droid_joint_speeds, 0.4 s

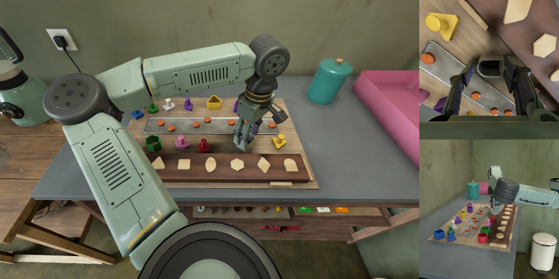R joints -46 103 76 121 72 95 59, 606 -117 874, 0 0 -100, -69 72 0, 58. Torso joints 571. Base. Head 0 50. Camera 233 0 1297, 65 0 -76, 0 -100 0

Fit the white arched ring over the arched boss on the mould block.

[0.00, -0.01, 0.02, 0.02, 0.02, -0.02, -0.01, 0.61, 0.000, 0.000, 0.000, 0.000, 0.00, 0.00]
